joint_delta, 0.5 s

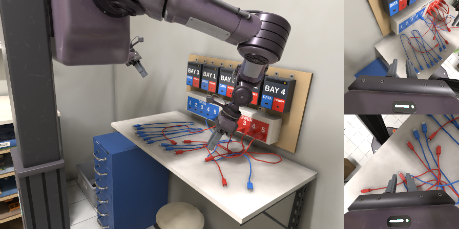R joints 68 39 -96 79 -71 11 -10, 426 -161 68, -31 27 -91, 67 75 0, 26. L joints 57 98 -75 115 -38 14 65, 450 358 240, 44 -43 -79, -71 -71 0, 23. Torso joints 860. Base. Camera -198 -737 453, 58 75 -31, 80 -59 5

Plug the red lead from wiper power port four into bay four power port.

R577397364447495525300500 L500500500501501499500500 B500500500
